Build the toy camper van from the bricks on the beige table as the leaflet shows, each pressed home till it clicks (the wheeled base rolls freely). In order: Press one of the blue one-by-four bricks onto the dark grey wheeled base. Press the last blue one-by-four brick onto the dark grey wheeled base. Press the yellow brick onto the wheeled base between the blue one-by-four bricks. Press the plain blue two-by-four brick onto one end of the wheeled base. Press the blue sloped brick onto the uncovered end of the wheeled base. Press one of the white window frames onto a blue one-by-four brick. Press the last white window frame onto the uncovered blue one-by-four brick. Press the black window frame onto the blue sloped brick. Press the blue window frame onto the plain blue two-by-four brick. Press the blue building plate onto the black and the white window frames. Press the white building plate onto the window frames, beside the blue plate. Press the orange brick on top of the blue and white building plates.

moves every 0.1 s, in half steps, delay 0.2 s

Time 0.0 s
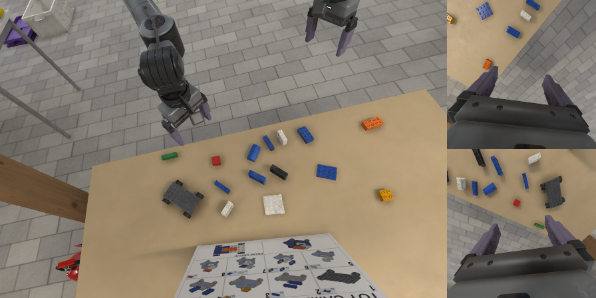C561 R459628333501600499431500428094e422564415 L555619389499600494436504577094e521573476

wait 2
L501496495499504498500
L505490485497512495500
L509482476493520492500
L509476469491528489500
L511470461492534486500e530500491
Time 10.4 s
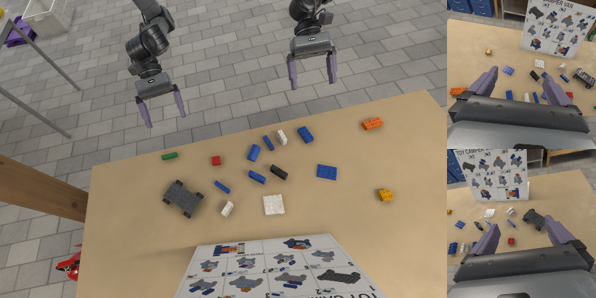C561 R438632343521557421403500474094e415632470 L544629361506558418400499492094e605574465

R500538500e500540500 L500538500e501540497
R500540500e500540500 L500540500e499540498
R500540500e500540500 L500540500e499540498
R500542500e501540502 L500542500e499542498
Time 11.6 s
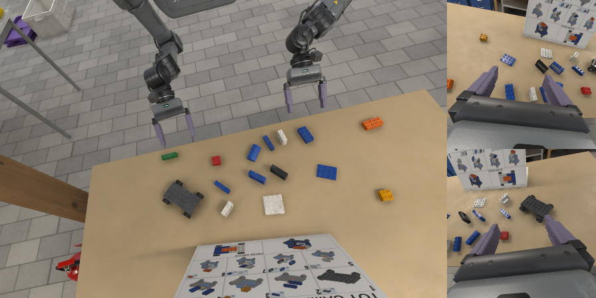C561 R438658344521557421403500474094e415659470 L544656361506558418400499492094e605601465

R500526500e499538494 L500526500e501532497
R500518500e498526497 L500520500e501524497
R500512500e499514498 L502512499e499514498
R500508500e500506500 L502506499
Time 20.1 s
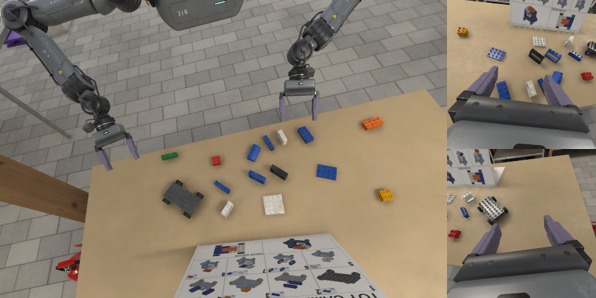C561 R387665328530557424407500463090e319589431 L538667360493559419400500508094e605611464

hold
L491500496500506500500
L481502495500512500500
L478508495502520499500
L476514496502528499494
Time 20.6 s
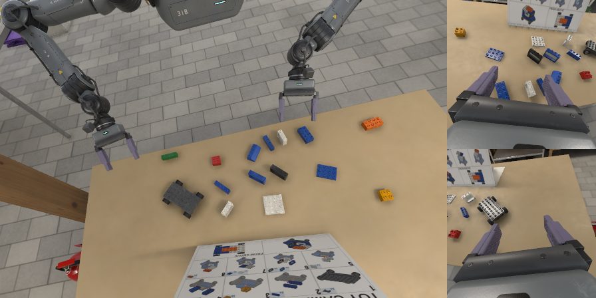C561 R387665328530557424407500463090e319589431 L538667359492559419401500510094e605611464

L479516496500532500500
L478518499500532500491
L478518499500534500500
L477518497500534500497
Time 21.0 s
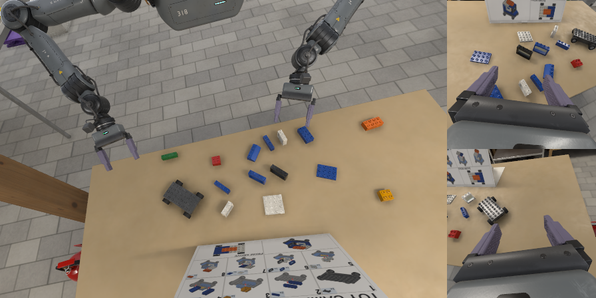C561 R387665328530557424407500463090e319589431 L532670358474559424405501532088e605611463

L480518498502534499500
L479520501502534499500
L481518500500534500500
L481520500501534502500
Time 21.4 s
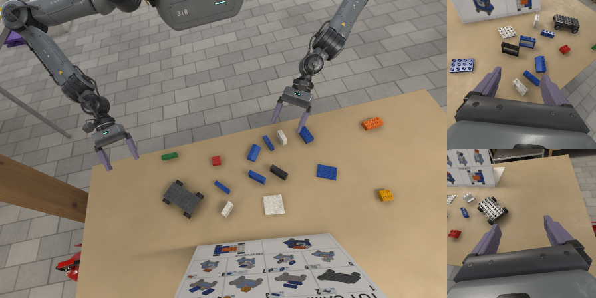C561 R387665328530557424407500463090e319589431 L527675358456560433417501556082e605612461

L481520500502534499500
L479518501502534499500
L482518501500534500500
L482520501500532500500
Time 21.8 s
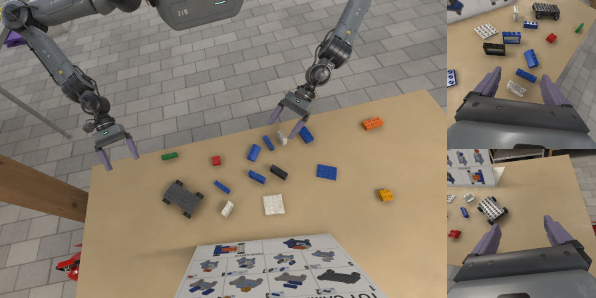C561 R387665328530557424407500463090e319589431 L523679358440560447434501576082e603615457

L485518502502528499500
L488514500502524499500
L493510500500516500500
L496506500500510500500
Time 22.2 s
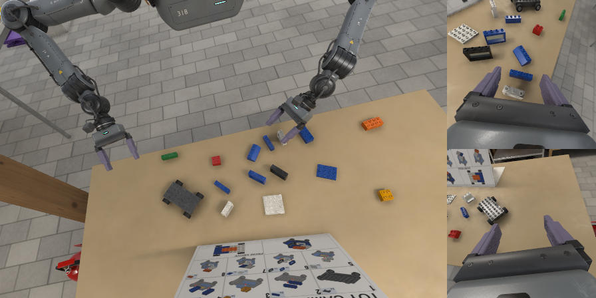C561 R387665328530557424407500463090e319589431 L519683358430560463454500589082e601618450

hold
hold
hold
L491500496
L483504491
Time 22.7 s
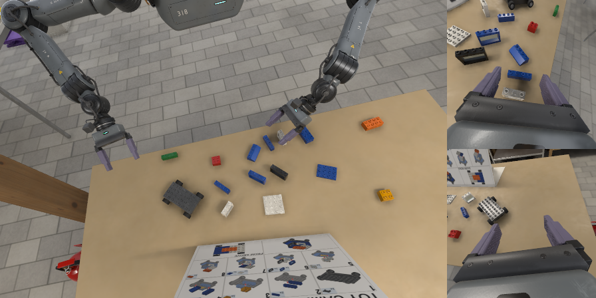C561 R387665328530557424407500463090e319589431 L518684358427561468460500592082e599619446

L474526488500502500500
L471546487
L476542491
L488528496
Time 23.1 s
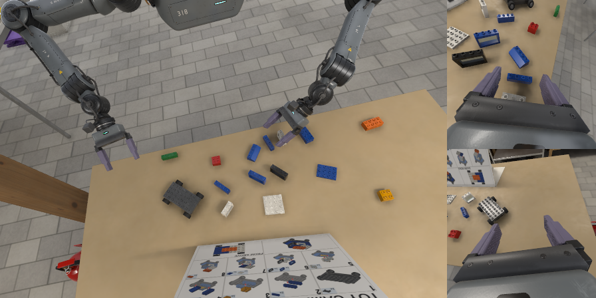C561 R387665328530557424407500463090e319589431 L515686357427561468460500592082e597621444

L496518498
L499510498
L500504500
hold
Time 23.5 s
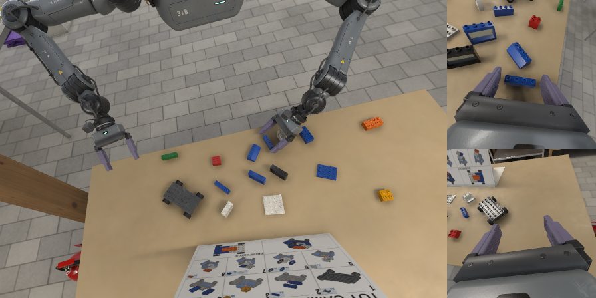C561 R386665328530557424407500463090e319589431 L512693355427561469460500592082e594625441

hold
hold
L500500500500500500460
L500500500500500500460
L500500500500500500460
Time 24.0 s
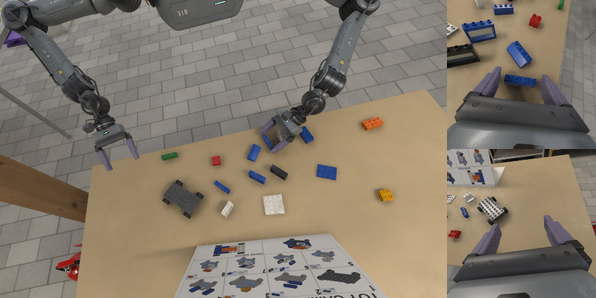C561 R387665328530557424407500463090e319589431 L512694355427561468460500592082e594625441

hold
hold
L500500500500500500460
L500500500500500500490
L500500500500500500490
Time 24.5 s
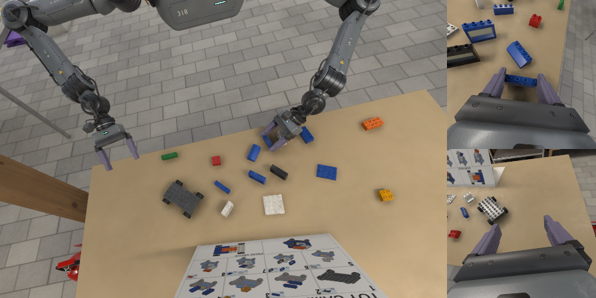C561 R387665328530557424407500463090e319589431 L512694355427561468460500592063e594625441

L499488498500500500490
L496470498500498500500
L482454490500494500500
L463444480500488500500
L442444469500484500500
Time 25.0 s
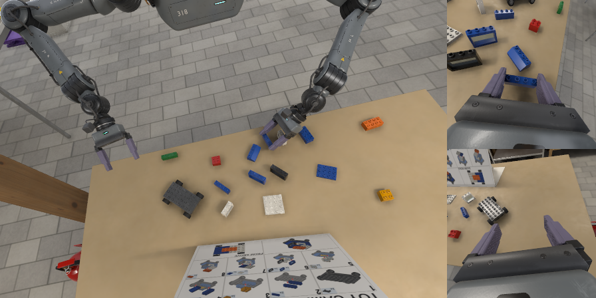C561 R386665328530557424407500463090e319589431 L511691355427561468460500592062e595624441

L427452460500482500500
L415462455500482500500
L413472452500480500500e455520441
L410478451498480501500
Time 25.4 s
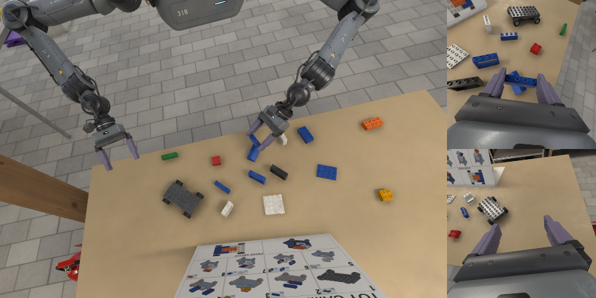C561 R387665328530557424407500463090e319589431 L497678347432561459448500586062e592625436

L411486453498480501500
L411490453500480500500
L410494451500480500500
L412498450500480500500
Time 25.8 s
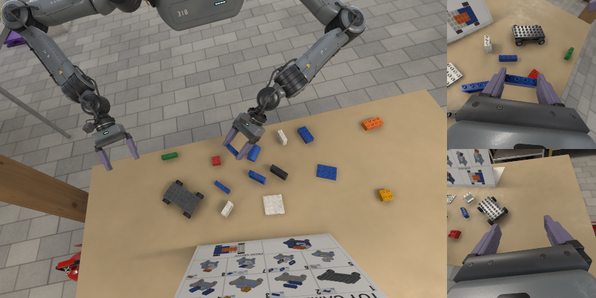C561 R387665328530557424407500463090e319589431 L477674337439560449436500577062e580631422

L412502450500480500500
L410504451499480498500
L413510452499480498500
L421512454500482500500
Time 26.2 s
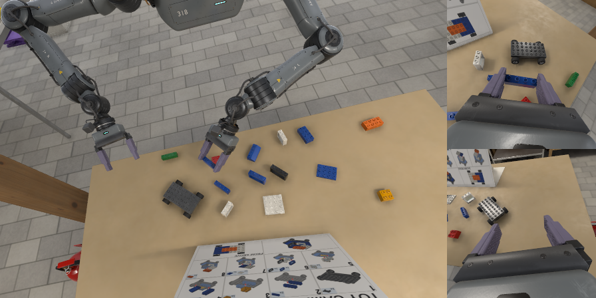C561 R387665328530557424407500463090e319589431 L460674327446561441426500568062e561635410

L435514462500484500500
L456516473500488500500
L475516482500494500500
L488514488498496501500
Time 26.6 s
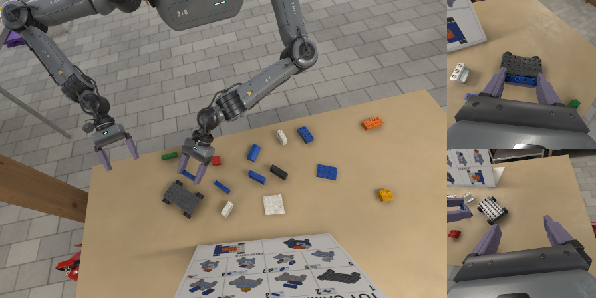C561 R386665328530557424407500463090e319589431 L442676317455561435418500557062e541636402

L496508493
L496504498
hold
L500502500
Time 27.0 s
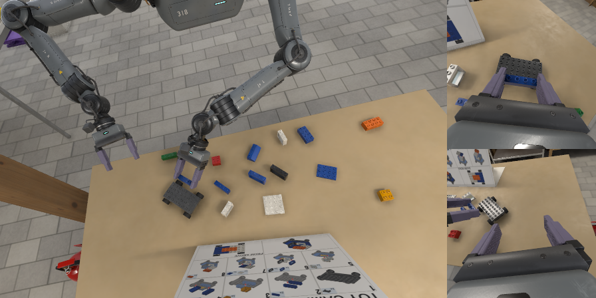C561 R387665328530557424407500463090e319589431 L438679314457560433415500553062e536636401

hold
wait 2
L490508483
L479514466500498500500
L481516469
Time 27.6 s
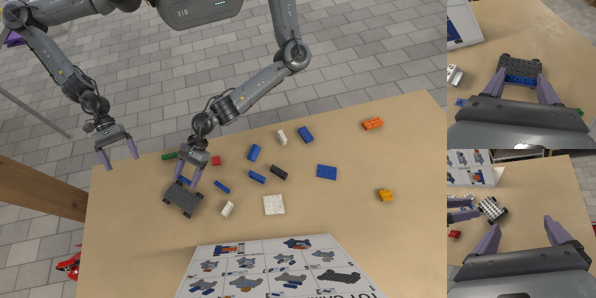C561 R387665328530557424407500463090e319589431 L438680313457560433416500554062e535637401

L490516483
L499514494
L502510499
L500508500
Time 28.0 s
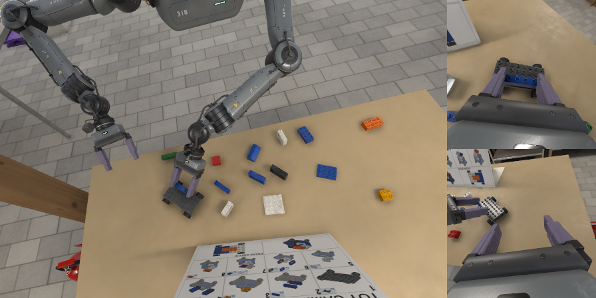C561 R386665328530557424407500463090e319589431 L434683308458560432415500553062e528635399

L497506499
L498504501
L501504502
hold
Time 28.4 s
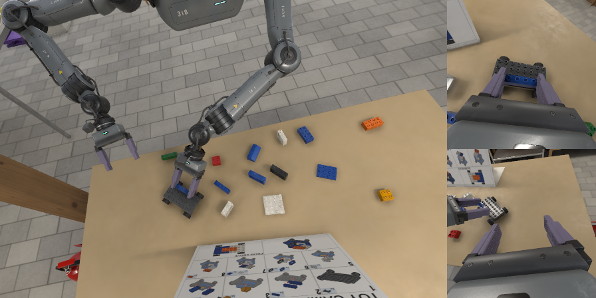C561 R386665328530557424407500463090e319589431 L434685308458560432415500553062e528636399

L500506500502500499500
L501510502
L502518503502500499500
L503524505503500498500
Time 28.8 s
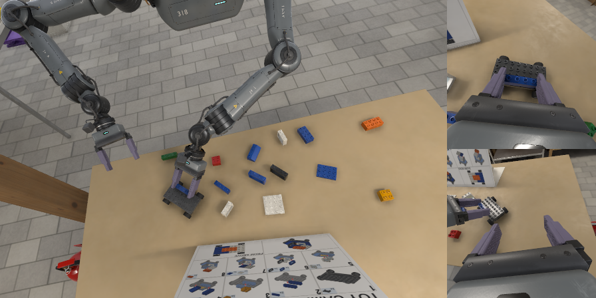C561 R387665328530557424407500463090e319589431 L435685308458560432415500553062e527636399

L503530505
hold
hold
hold
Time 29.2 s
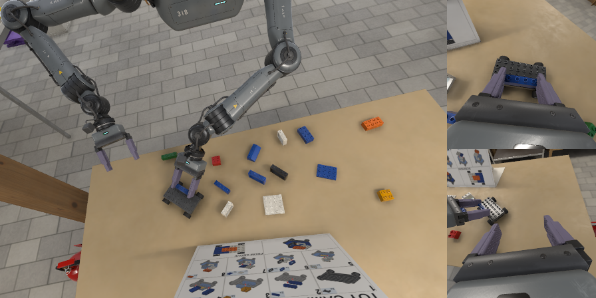C561 R387665328530557424407500463090e319589431 L434685308458560432415501553062e528636399

L502516503
L500504500503500501500
L500496500
L500492500
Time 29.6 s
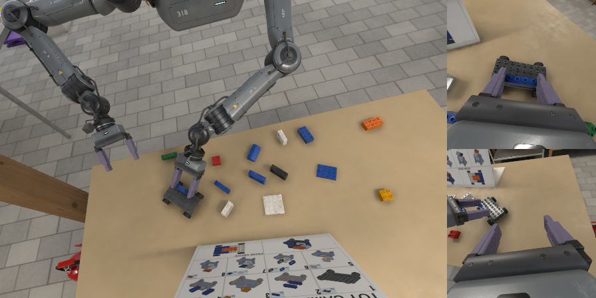C561 R386665328530557424407500463090e319590431 L434685308458561432415501553062e528636399

hold
hold
hold
hold
